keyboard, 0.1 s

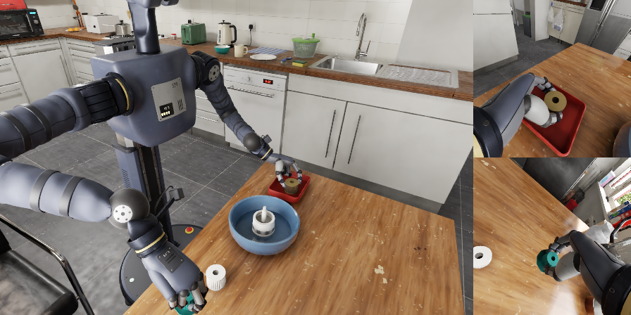R -98 537 339, 0 100 0, 83 0 -55, 23, tips 15 27 124, 25 65 126, 6 65 125, -10 43 56, -22 42 51. L 212 653 880, 25 72 -65, -93 0 -36, 45, tips 15 -17 124, 23 -77 125, 6 -77 125, -10 -43 56, -22 -42 51. Base. Camera 689, 0 52 85, 100 0 0

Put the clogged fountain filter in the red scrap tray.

R> x15 L> x9 thumb -2 23 6 index 1 -11 2 middle 0 -12 3
